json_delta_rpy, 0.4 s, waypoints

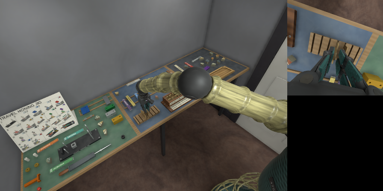R 821 -452 90, 0 0 -100, 71 70 0, 16. Base. Camera 590 233 954, 23 -67 -71, -97 -21 -11

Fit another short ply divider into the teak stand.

{"arm": {"position": {"x": 0.0, "y": -0.6, "z": -8.0}, "rotation": {"roll": 0.0, "pitch": -0.1, "yaw": 0.0}}, "base": {"forward": -0.1, "left": 0.0, "turn_left": 0.0}}
